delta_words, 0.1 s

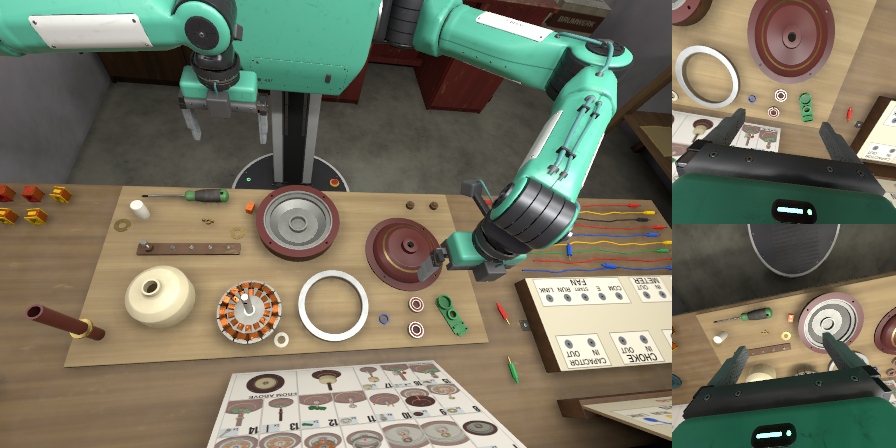R -137 445 438, 0 100 0, 100 0 6, 110. L 293 500 204, 0 100 -1, 100 0 9, 110. Base. Camera 694, 13 86 50, 99 -15 0

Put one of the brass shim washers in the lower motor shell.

R left 1 down 16 near 7 cw 2 close 40 L left 1 down 13 near 7 close 40 B500500500
